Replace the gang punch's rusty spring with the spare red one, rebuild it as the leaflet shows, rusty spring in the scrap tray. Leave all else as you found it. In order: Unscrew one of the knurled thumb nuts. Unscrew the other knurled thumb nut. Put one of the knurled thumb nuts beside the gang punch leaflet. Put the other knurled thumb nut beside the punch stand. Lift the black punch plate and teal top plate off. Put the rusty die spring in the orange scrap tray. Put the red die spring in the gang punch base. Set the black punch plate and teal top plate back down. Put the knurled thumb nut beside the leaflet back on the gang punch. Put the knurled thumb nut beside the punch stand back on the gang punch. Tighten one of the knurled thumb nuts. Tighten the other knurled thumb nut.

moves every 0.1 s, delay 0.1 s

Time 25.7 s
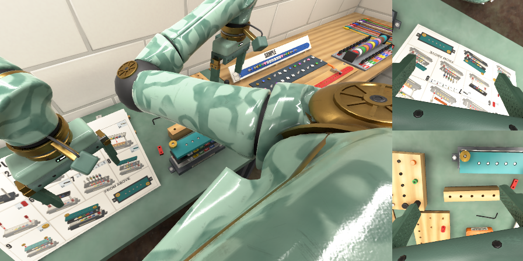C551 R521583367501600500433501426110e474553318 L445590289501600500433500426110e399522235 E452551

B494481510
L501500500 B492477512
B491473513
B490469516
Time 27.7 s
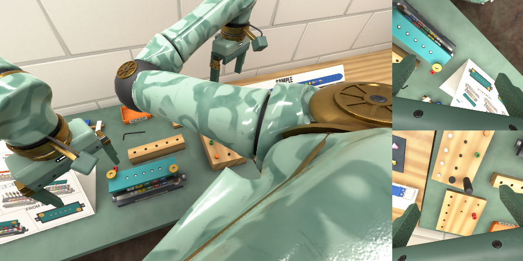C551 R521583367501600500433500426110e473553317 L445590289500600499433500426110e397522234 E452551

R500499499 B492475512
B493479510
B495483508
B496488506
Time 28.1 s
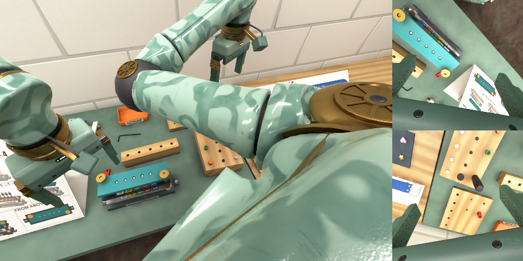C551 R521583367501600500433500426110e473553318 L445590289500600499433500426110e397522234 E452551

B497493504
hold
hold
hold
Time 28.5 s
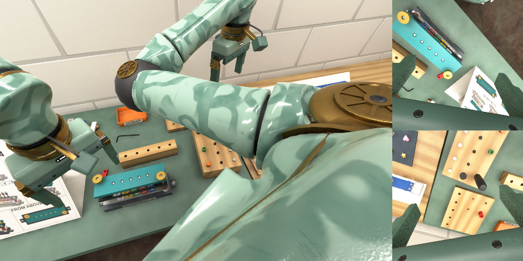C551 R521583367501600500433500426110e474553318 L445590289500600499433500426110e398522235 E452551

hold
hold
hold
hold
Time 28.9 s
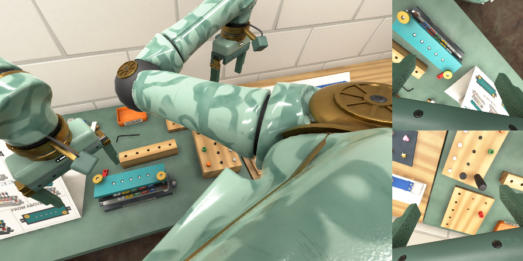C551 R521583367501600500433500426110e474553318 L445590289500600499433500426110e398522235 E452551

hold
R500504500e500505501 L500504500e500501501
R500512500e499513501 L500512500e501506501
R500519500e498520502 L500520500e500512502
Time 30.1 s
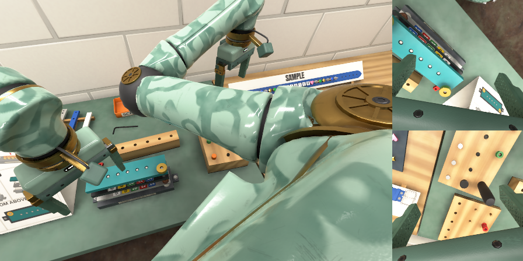C551 R525585364501600500433500426110e475556317 L448592286501600499433500425110e401518234 E452551

R501517499e497518503 L501517499e498515503
R501515499e496516504 L501516499e498514503
R501511499e495512505 L501512499e498512502
Re496505504
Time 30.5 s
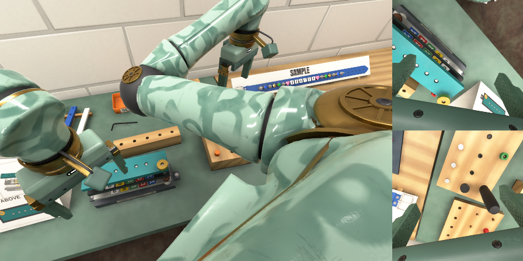C551 R526585362501600500433500426110e476554317 L450592284500600499433500425110e402516234 E452551

L500499500
hold
hold
hold
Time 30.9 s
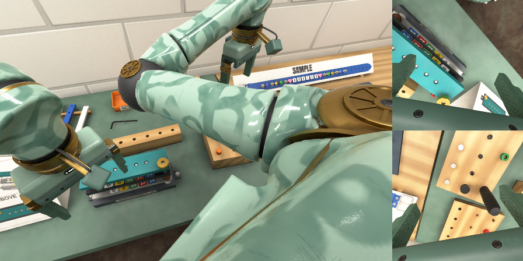C551 R527583361500600500433500426110e476553318 L451590283500600500433500425110e402515233 E452551

E502500
E519498
E547496
E576493
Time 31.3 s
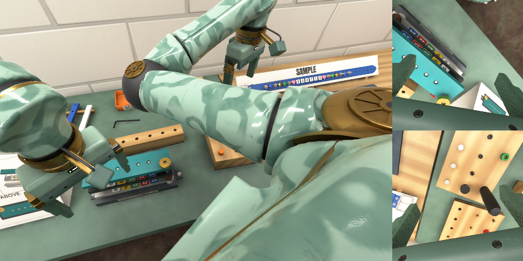C551 R532583360501600500430500428110e479553319 L453590285500600499430500428110e402515237 E454550

E590492
E582493
E554496
hold
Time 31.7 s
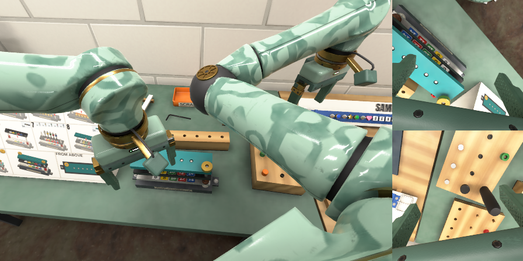C549 R575583341500600500410500457110e511554320 L474590297500600499410500456110e410516270 E474549

hold
hold
hold
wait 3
R501498501501500499500
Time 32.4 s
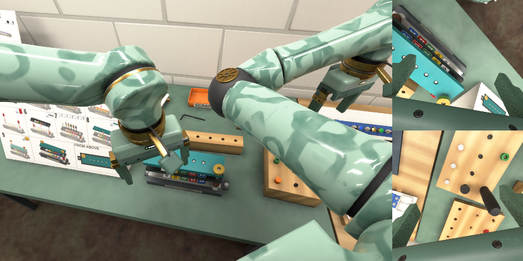C549 R581584336500600500407500462110e516554319 L478590299500600499408500462110e413516275 E478549

R505493503503501498500
R510486507505502496500
R515478510508503494500
R519471513510504492500
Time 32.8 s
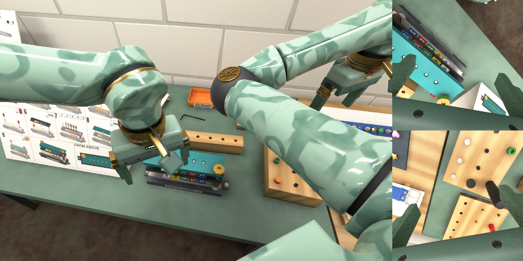C549 R584579338505600505407506464110e517553320 L478590299500600499408500462110e413516275 E478549

R523462515513505490500
R525454515515505488500
R527445514517505485500
R527436513518505483500
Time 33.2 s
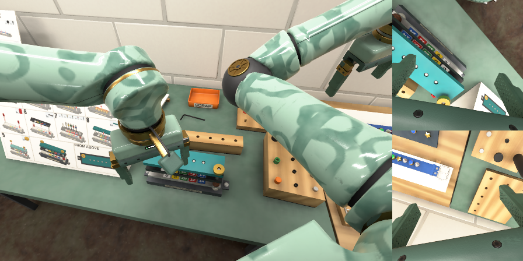C549 R594561344522595524407528474110e523551323 L478590299500600499408500462110e413516275 E478549

R525429510519505481500
R521422507520505479500e526495509
R515418503521504477500e530497509
R507414499520504475500e531496508
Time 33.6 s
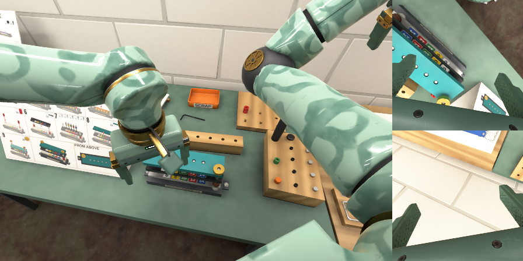C549 R604530348549574546419558494110e532547327 L478591299500600499408500462110e413516275 E478549

R498415496519503473500e532496507
R488417495517502472500e532496506
R479423494515501471500e533495504
R469429496513500470500e535494502
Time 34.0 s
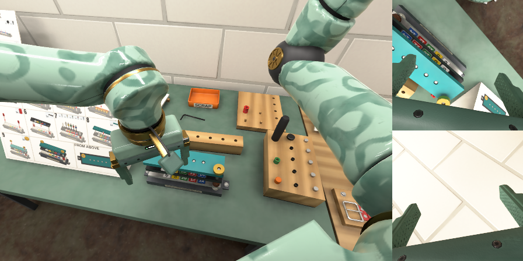C549 R600490346575530558452586518110e549543330 L478590299500600499408500462110e413516275 E478549

R461439498510499470500e536496501
R456453503506499470500e536498500
R453466508503499470500e536498498
R453479514500498472500e536496496
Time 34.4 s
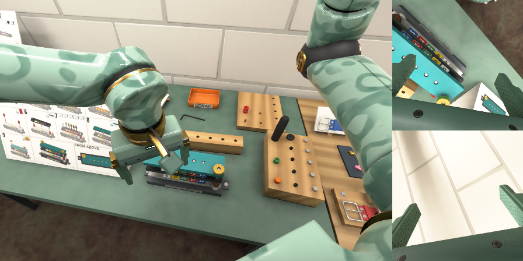C549 R582469347580489559493596527110e563541330 L478591299500600499408500462110e413516275 E478549

R455491518497498473500e534498495
R460503522495499475500e532500494
R466514526493500477500e532498492
R473522528491500479500e531498491
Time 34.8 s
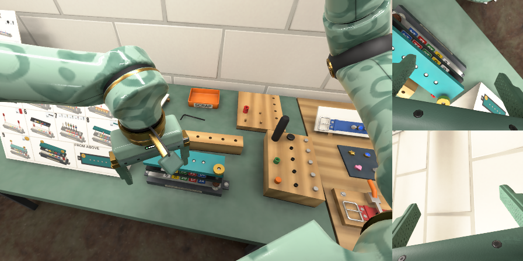C549 R566468354572467561525594522110e573541329 L478590299500600499408500462110e413516275 E478549

R480528527489501482500e528498491
R487532525489501485500e524499491
R493533524489502487500e522500491
R498533521489502489500e520499491
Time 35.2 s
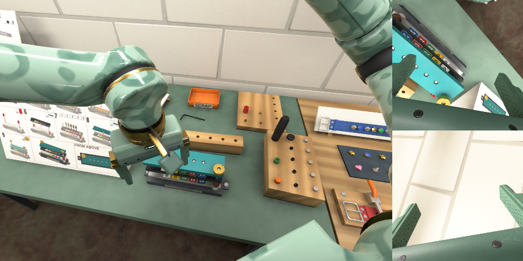C549 R557482367563458565551586506110e586540324 L478591299500600499408500462110e413516275 E478549

R501531518490502491500e517500492
R503526513492502493500e512502494
R503521510493502495500e510500495
R503514507495501497500e508499496
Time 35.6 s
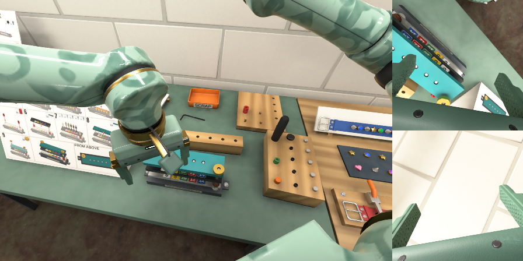C549 R558493374561459568560580495110e591541322 L478591299500600499408500462110e413516275 E478549

R502508503497500498500e506500497
R501504501
hold
hold
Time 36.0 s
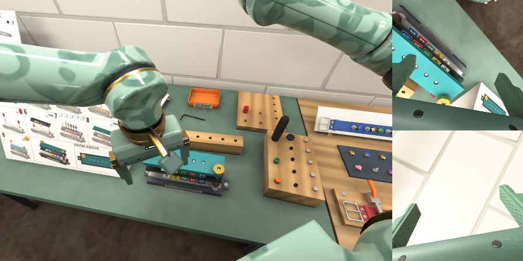C549 R559496375560460569562578491110e594541321 L478591299500600499408500462110e413516275 E478549

R500499499
hold
hold
R500499499
hold
R500499498
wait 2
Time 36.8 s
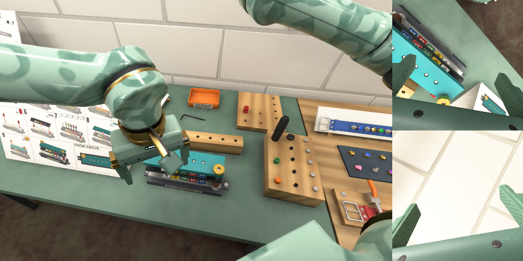C549 R559496375560460569562578491110e594541321 L478591299500600499408500462110e413516275 E478549

R500499500
hold
R500498499500501498500
R499495498500501496500
R497492498500501493500
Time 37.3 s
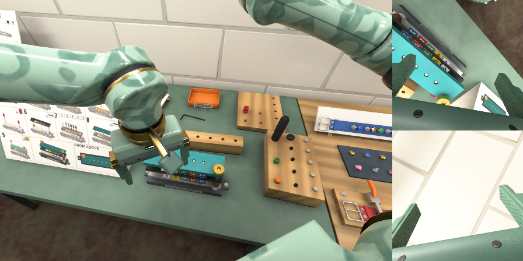C549 R559496375560459569563577491110e594540321 L478591299500600499408500462110e413516275 E478549

R495490498501502489500
R492487498501503486500
R489485497501503483500
R486484497501503480500
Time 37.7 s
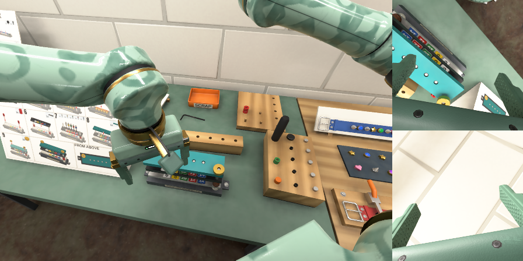C549 R556491374554448566575565489110e594540320 L478591299500600499408500462110e413516275 E478549

R482483497501503476500
R477483498500503473500
R472485499501503471500
R466488500501502469500
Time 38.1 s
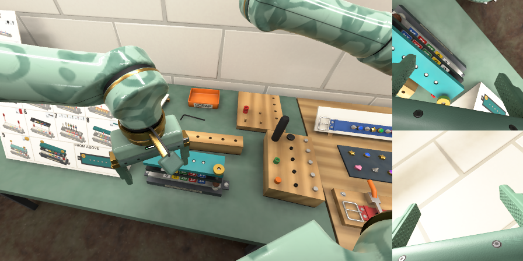C549 R547484373535431563593534485110e596538319 L478591299500600499408500462110e413516275 E478549

R461493500501501467500
R457499500501500465500
R454506500501500464500
R450514501501498462500
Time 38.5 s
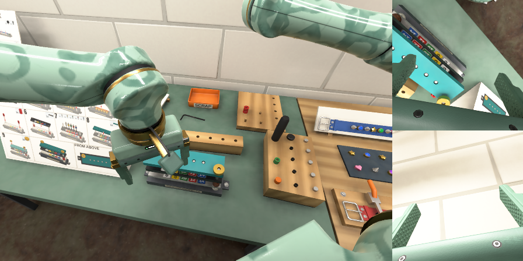C549 R530482374500421561597485482110e599537317 L478591299500600499408500462110e413516275 E478549

R450522500501496462500
R452531499501495462500
R453540497501494461500
R457548494500493461500
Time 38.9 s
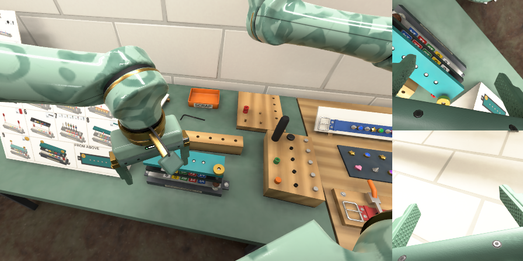C549 R508494374455433559575436485110e602537315 L478591299500600499408500462110e413516275 E478549

R463554491500491462500
R469558487500489464500
R476562484500488465500
R482563481499487466500
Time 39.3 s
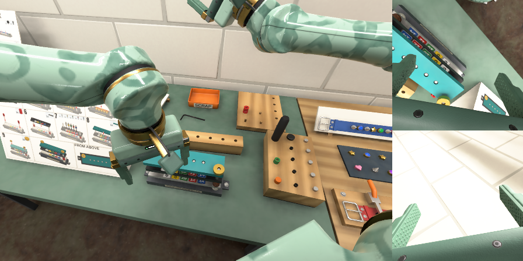C549 R495514370423463551538408490110e604536313 L478591299500600499408500462110e413516275 E478549

R489563478499486468500
R497560476499485471500
R503559474498484472500e506503495
R508553473498485475500
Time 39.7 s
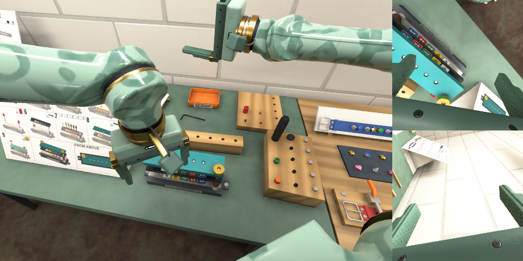C549 R490542362406504534493400493110e607537311 L478591299500600499408500462110e413516275 E478549

R511546473498485478500
R513541474498486480500
R515537475497486482500
R516531478497487485500e502498498
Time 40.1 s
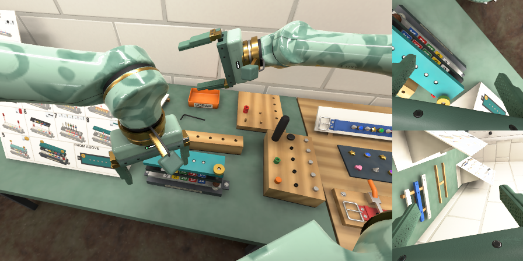C549 R495563351408537514462408490110e610537309 L479590299500600499408500462110e413516275 E478549

R515525481498489488500e503497497
R513520483499491490500
R511515486499493492500
R509511490499495494500
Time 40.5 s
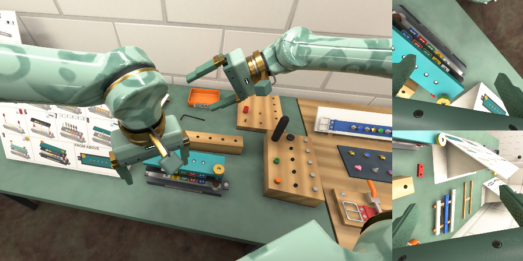C549 R501575343416554498447416485110e611537307 L478591299500600499408500462110e413516275 E478549

R505506494499496496500
R502502497
hold
hold
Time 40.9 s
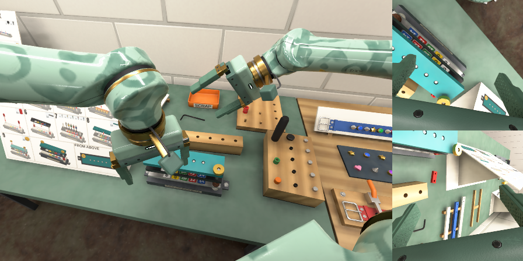C549 R504578340419559493443420483110e611537307 L478591299500600499408500462110e413516275 E478549

R501504490501500493460 L497500507500502500460
R503509480501499485460 L493501517500505500460
R504512474502499481460 L489502528500508500460
R505513472502499478486 L487502537500511500500
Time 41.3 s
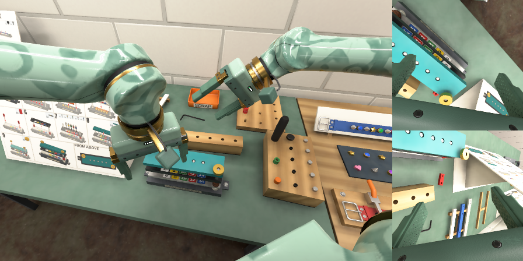C549 R505580336426567493435426482074e611535308 L477591302500600499406500465110e413517275 E478549

R507513470502499476500e484478511 L486502541501512500500e503502501
R507513470502499476500e479475514 L486503538501511500474e507505504
R507513470502498476500e473473516 L489502529501508501500e507505506
R507512470502498476500e467474518 L493501519501505501500
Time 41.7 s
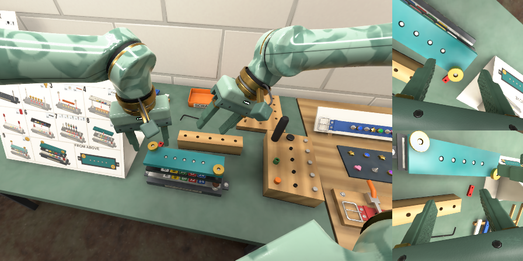C549 R508586324452588496415452479060e605527312 L471592319501600499402500481060e415518277 E478549

R508511470502499476500e461470517 L497500509
R508511470502499477500 L499500502501501500500
R507509475501499480500
R505506480501499484500
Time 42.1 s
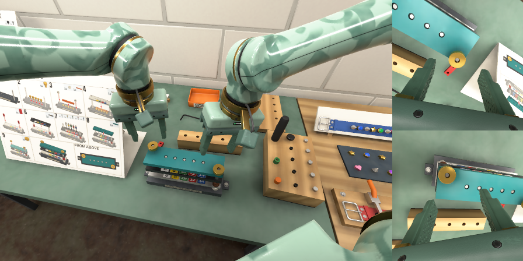C549 R512591310489599500403489476060e584512320 L469593324500600500401500486060e417519278 E478549

R503503488500499491500 L501499500
hold
hold
hold
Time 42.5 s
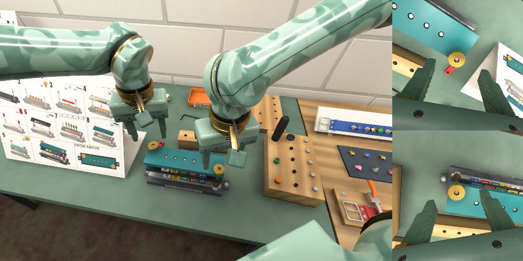C549 R513593306500600500403500476060e578509321 L469593324500600500401500486060e417519278 E478549

R501510501500500500478 L500511500500500500478
R502521503500501500500 L500523500
R501525503 L500527501
R500521501 L500523500
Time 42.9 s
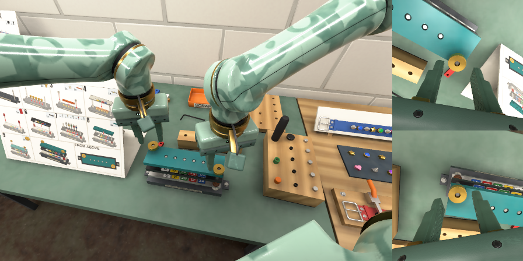C549 R513597307500600500403500476038e577512322 L469597324500600500401500486038e417522279 E478549

R500512499 L500513499
R500503499501500500462 L500504499500500500462
hold
L500500499
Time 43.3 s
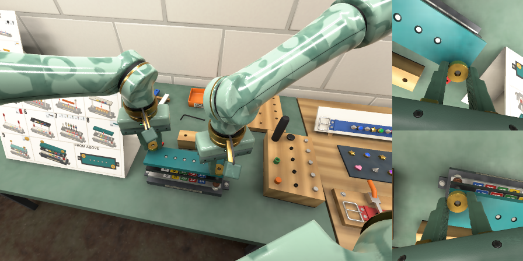C549 R513603307500600500403500477025e576515324 L470604324500600500401500486025e417526279 E478549

R501500499500500500500
R501500500500496500500 L500500499500497500500
R501500500500475500500 L500500499500476500500
R501500500500452501500 L500500499500453500500
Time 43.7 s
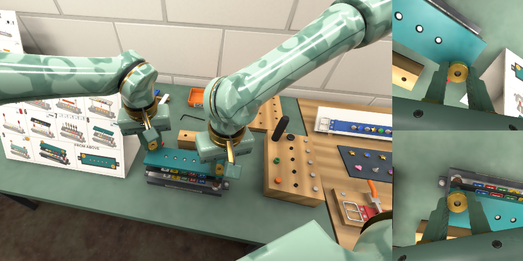C549 R513603307500600500404500471025e576516324 L470604324500600500402500480025e417526279 E478549

R502500500500441501500 L500500500500442500500
R502500500500440502500 L500500500500440500500
R502500500500439502500 L500500500500439500500
R502500500501439501500 L500500500500440500500
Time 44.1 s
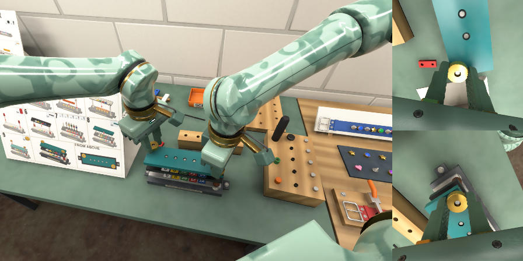C549 R513603307500600500469500405025e579522325 L470604324500600500461500408025e417528280 E478549

R503500501501439501500 L500500500501440500500
R503500501501440501500 L500500500501440500500
R503500501501440500500 L500500500500441500500
R503500502501440500500 L500500500500441500500
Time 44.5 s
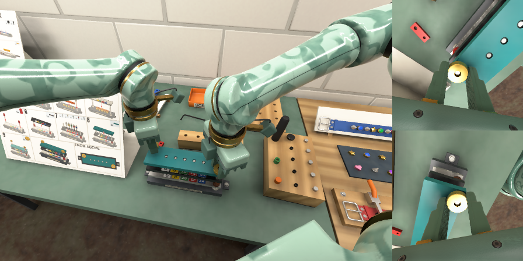C549 R513603307500600499556500417025e581528326 L470604324500600500548500412025e416530280 E478549

R503500502501441501500 L500500500501441500500
R503500502501440501500 L500500500501440500500e495511499
R503500502502439501500 L500500500500440500500
R503500503502443501500 L500500500500444500500
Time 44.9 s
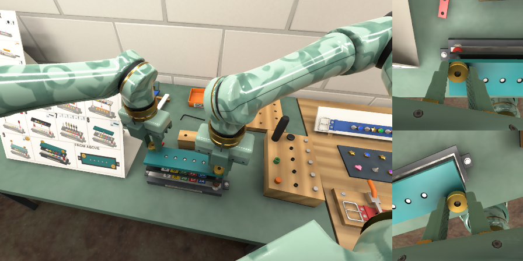C549 R513603307500600499598500480025e582531326 L470604324500600500596500471025e415533279 E478549

R502500503501464501500 L500500500500465500500
L500500500500487500500
hold
hold
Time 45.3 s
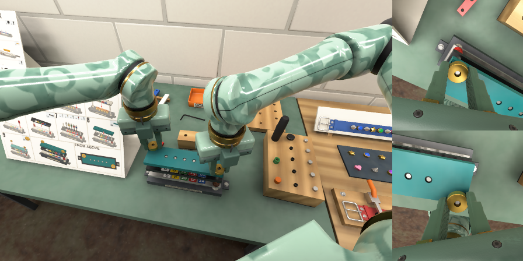C549 R513603307500600499597500523025e582534326 L470604324500600500599500513025e414535280 E478549

R501500500500500500500 L500500500500500500500
hold
hold
hold
R500500500
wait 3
R500500500500500500511 L500500500500500500511
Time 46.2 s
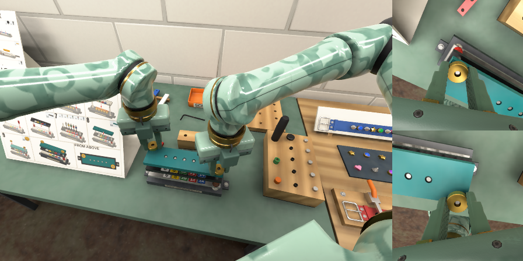C549 R513603307500600499597500523025e582534326 L469604324500600500599500514025e414535279 E478549

R501500501500502500500 L500500500500502500500
R502500502501507500500 L500500500500508500500
R502499501501525500500 L500499500500526500500
R501499500500544500500 L501499499500544500500
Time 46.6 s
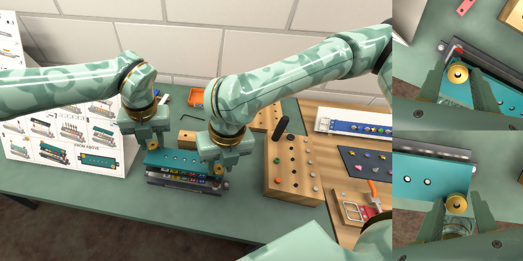C549 R513603307500600500599500513036e582533326 L469604324500600500600500503036e414535279 E478549

R500499500500555499500 L501499499500555500500
R499499500500559499500 L500500499500559500500
R499500499500560499500 L500499500500560500500
R500500499499560499500 L500500499500560500500
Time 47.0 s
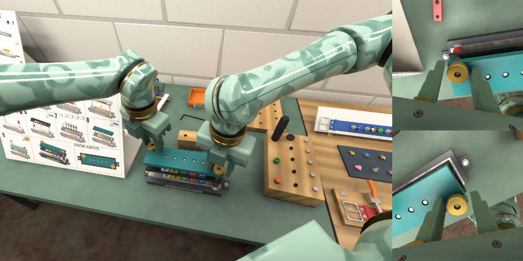C549 R513603307500600500584500446036e581530326 L469604324500600500578500438036e415532279 E478549

R500499499499559499500 L500499499500559500500
R500499499500559499500 L500499500500559500500
R500500500500560499500 L500499500500560500500
R500500500499559499500 L500500499500559500500
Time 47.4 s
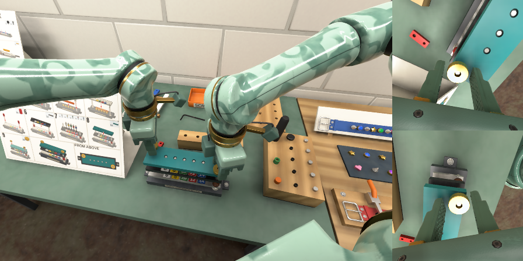C549 R513603307500600500509500400036e580525325 L469604324500600500499500400036e416529279 E478549

R500499499499559499500 L501500499500559500500
R500499499500559499500 L501500500500559500500
R500499499500559499500 L500499500500559501500
R500499500500555500464 L500499499500555501464
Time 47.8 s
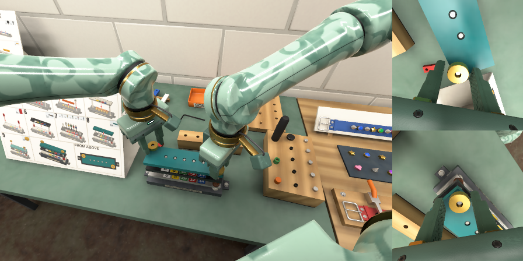C549 R513603307500600500428500431036e578519325 L470604324500600500422500438036e417527279 E478549

R500500500500535500500 L500499499500535500500
L500500500500512500500
L500500500
R502500500500496499500 L500500500500496500500
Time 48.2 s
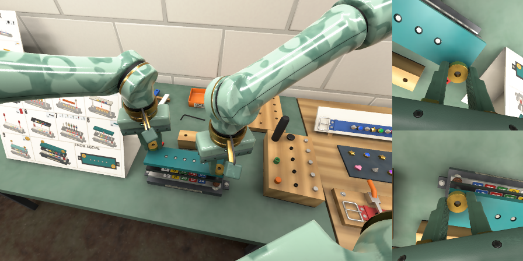C549 R513603307499600500403499477025e577516324 L470604324500600500401500486025e418525279 E478549

R501500500500475500500 L500500500500475500500
R501500500501452500500 L500500500500452500500
R501500500501441500500 L500500500500442500500e496509500
R502500500500439501500 L500500500500441500500
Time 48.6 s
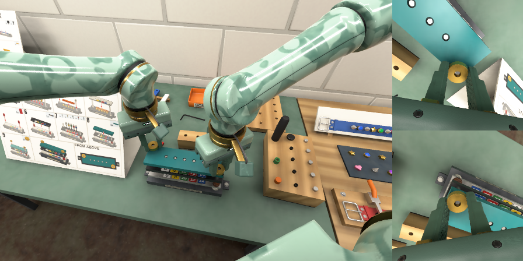C549 R513603307500600500417500445025e577518325 L470604324500600500412500452025e417526279 E478549

R502500500500440501500 L500500500500441499500
R502500500501439501500 L500500500500441499500
R502500500501439501500 L500500500500441500500
R502500500500439501500 L500500500500440500500
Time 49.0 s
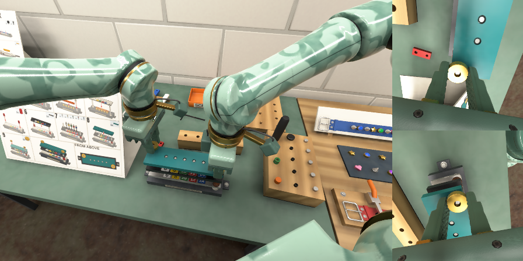C549 R513603307500600500491500400025e579524325 L470604324500600500482500402025e416529279 E478549

R502500500500440500500 L500500499501440500500
R501500500501439500500 L500500499501440500500
R501500500501439501500 L500499499500440500500
R501500500501439501500 L500499499500440500500
